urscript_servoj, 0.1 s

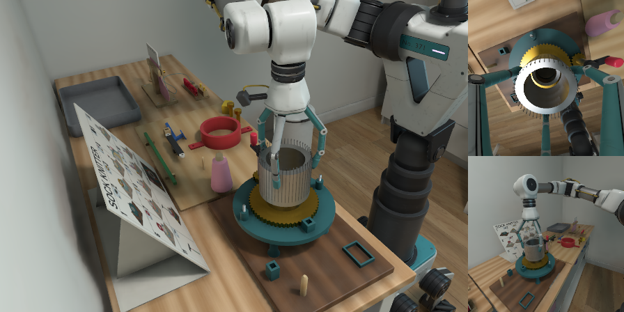R joints 120 28 -102 102 -70 86 35, 474 -11 183, -1 1 -100, -82 -58 0, 103, tips 0 -57 199, 50 29 200, -51 29 200. Torso joints 255. Base. Camera 863 452 648, -41 -70 -58, -85 53 -5
servoj([2.0919, 0.4932, -1.7754, 1.7733, -1.2289, 1.4927, 0.6175])
rq_move(105)
set_thumb([0.000, -0.057, 0.199])
set_index([0.050, 0.029, 0.200])
set_middle([-0.051, 0.029, 0.200])
set_torso([0.255])
set_base([0.000, 0.000, 0.0000])

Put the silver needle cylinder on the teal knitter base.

servoj([2.0815, 0.4917, -1.7809, 1.7749, -1.2398, 1.4834, 0.6194])
rq_move(126)
set_thumb([0.000, -0.028, 0.196])
set_index([0.014, 0.005, 0.193])
set_middle([-0.014, 0.007, 0.194])
